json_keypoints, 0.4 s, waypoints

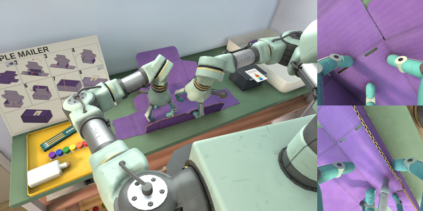R 466 -41 78, 34 2 -94, -52 84 -17, 66, tips 0 -37 140, 41 24 138, -32 19 139. L 499 80 12, 2 0 -100, 100 3 2, 63, tips 0 41 142, 34 -21 140, -33 -18 140. Base. Camera -54 230 665, 67 -18 -73, -26 -97 0
{"right": {"points": [425.2, -43.9, 190.8, 488.7, -77.3, 85.4, 443.8, -5.6, 70.7], "thumb": [0.0, -37.4, 139.5], "index": [41.4, 24.1, 137.8], "middle": [-32.4, 18.9, 139.1]}, "left": {"points": [495.8, 80.4, 131.6, 540.0, 81.8, 12.5, 457.0, 79.0, 10.7], "thumb": [0.0, 41.0, 141.7], "index": [33.7, -21.3, 140.1], "middle": [-33.2, -18.0, 140.1]}, "base": [0.0, 0.0, 0.000]}

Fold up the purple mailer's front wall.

{"right": {"points": [359.0, -50.3, 177.5, 420.4, -80.4, 71.5, 379.9, -15.1, 58.2], "thumb": [0.0, -38.2, 139.0], "index": [28.9, 19.8, 138.2], "middle": [-32.7, 19.1, 139.2]}, "left": {"points": [495.2, 81.0, 121.3, 535.5, 82.0, 1.4, 455.4, 79.8, 1.2], "thumb": [0.0, 39.3, 142.6], "index": [31.9, -18.7, 140.6], "middle": [-32.7, -19.2, 141.5]}}
